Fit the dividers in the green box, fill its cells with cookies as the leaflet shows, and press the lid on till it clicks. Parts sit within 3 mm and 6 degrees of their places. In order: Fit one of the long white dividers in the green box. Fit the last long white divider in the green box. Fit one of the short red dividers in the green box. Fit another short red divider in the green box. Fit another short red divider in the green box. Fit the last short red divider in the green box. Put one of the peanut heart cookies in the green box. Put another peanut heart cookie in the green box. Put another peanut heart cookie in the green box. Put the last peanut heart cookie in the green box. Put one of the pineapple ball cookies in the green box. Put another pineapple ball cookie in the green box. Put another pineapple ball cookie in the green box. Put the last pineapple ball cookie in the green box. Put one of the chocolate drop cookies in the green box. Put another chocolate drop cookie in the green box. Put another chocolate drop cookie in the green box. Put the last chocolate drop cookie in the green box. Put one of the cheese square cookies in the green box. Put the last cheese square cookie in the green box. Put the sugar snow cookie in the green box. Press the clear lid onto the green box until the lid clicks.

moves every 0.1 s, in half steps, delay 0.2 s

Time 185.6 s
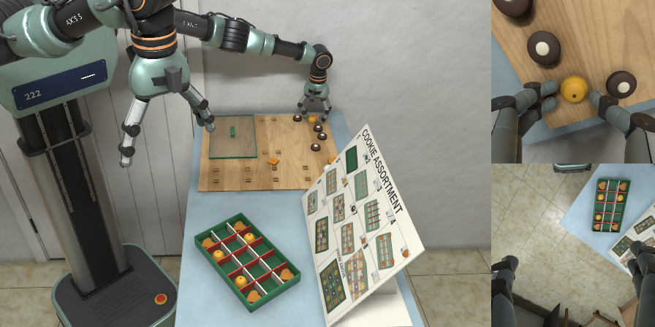C539 R471599388500600500575500567126t500425646i512574647m488574647e403568421 L562717588500600500407500537031t500524645i512477646m488476646e489632569

Lt500496499i500503499m500503499
hold
Lt500496499i500504499m500503500
Lm500502500
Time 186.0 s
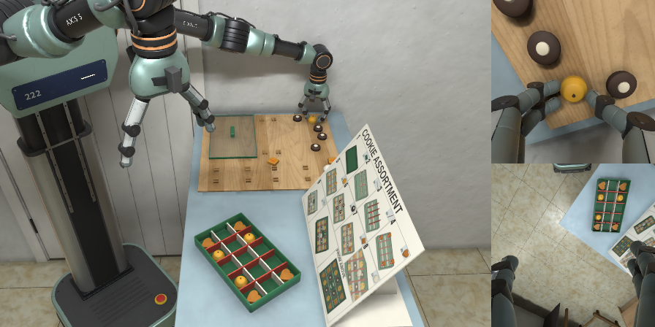C539 R471599388500600500575500567126t500425646i512574647m488574647e403568421 L562717588500600500407500537027t500522645i512478647m488479646e489632569

Li500505499
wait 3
L492496498
hold
hold
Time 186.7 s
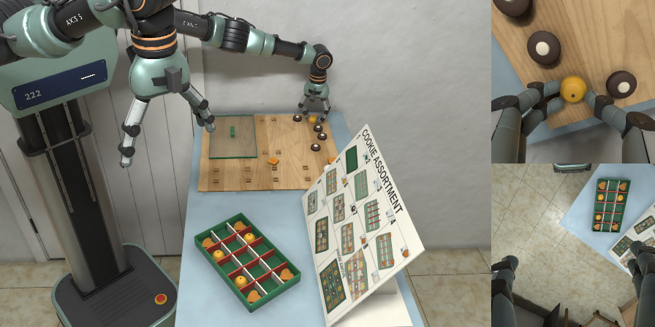C539 R471599388500600500575500567126t500425646i512574647m488574647e403568421 L562717588500600500407500537025t500521645i512478647m488481646e488632569

hold
L496474500
L496452496
L499440486500504500500
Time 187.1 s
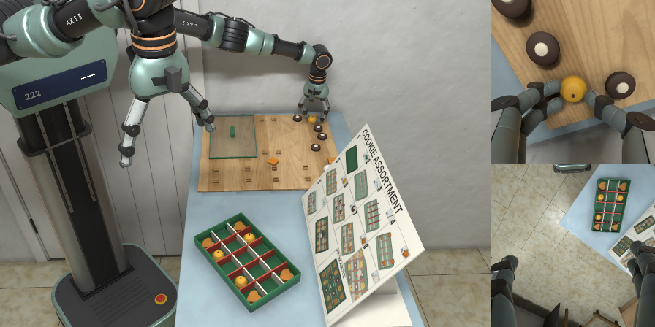C539 R471599388500600500575500567126t500425646i512574647m488574647e403568421 L562717588500600500407500537025t500521645i512478647m488481646e488631571

L502444468500510500500
L503460438500518500500
L498482410500524500500
L487494393498528500500
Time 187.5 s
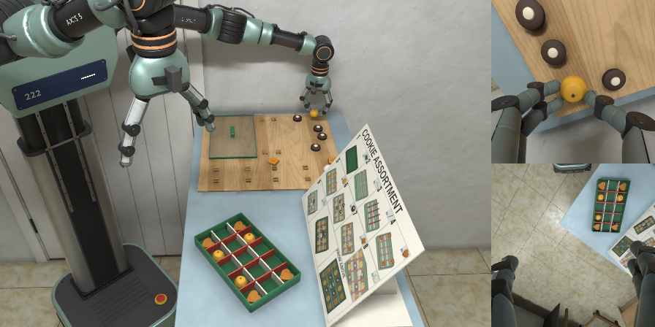C539 R471599389500600500575500567126t500425646i512574647m488574647e403568421 L563706581500600501410499543025t500521645i512478647m488481646e486625578

L475496389498528500500
L467496391500528500500
L465496396500528500500
L465496392498530500500
